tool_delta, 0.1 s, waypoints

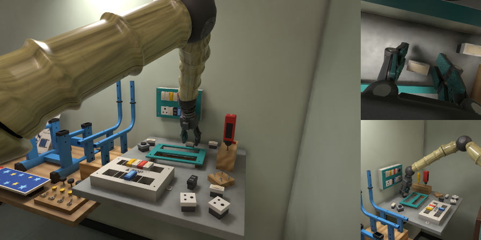R 66 347 940, 14 95 29, 90 0 -43, 58. Base. Camera 394, 1 25 97, 100 -3 0

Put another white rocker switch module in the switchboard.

R500500500500499500478 B500500500
